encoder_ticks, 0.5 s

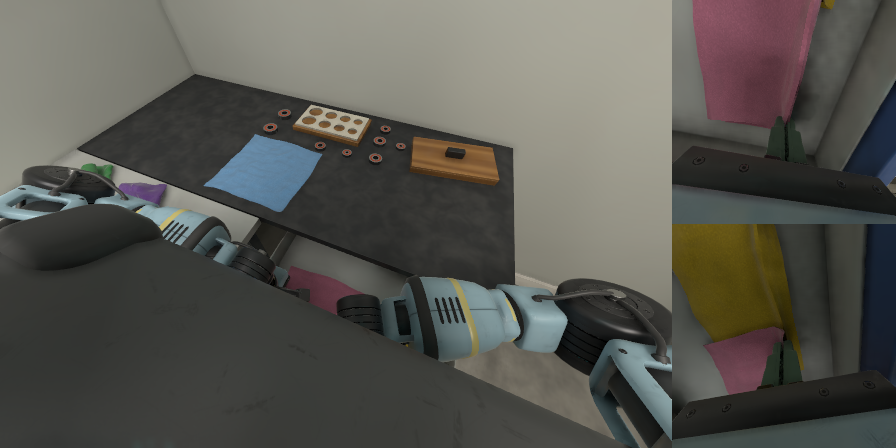R joints 93 8 -109 117 -123 84 24, 257 14 684, -1 -1 -100, -100 -1 1, 2. L joints 83 56 -102 139 43 -79 -1, 256 212 686, 0 -1 -100, -100 0 0, 2. Torso joints 370. Base. Head 23 57. Camera 191 27 1258, 50 21 -84, 39 -92 0
3107,2137,811,3374,649,3004,2325,2,2989,2691,886,3633,2542,1148,2042,2,370,0,0,2048,2309,2699

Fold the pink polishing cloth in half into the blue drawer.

3103,2134,807,3386,642,3011,2339,1,2980,2692,882,3646,2528,1142,2053,1,370,0,0,2048,2309,2699
